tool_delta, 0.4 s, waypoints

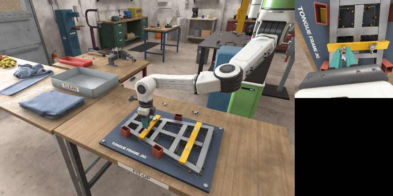R -12 567 702, 0 100 0, 36 0 93, 18. Base. Camera 658, -1 50 87, 100 1 0

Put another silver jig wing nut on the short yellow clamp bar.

R500501504500500501482 B500500500
